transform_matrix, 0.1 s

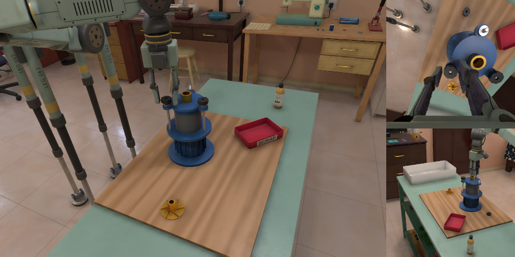R 611 -1 231, 0 0 -100, 77 63 0, 37. Base. Camera 1096 -421 572, -56 59 -58, 76 65 -6
matrix: -0.633 0.775 -0.002 0.611 0.775 0.633 -0.005 -0.001 -0.002 -0.005 -1.000 0.231; gripper: 0.037
base: 0.000 0.000 0.000

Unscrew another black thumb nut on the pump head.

matrix: -0.170 0.985 0.003 0.611 0.985 0.170 0.002 -0.001 0.002 0.003 -1.000 0.232
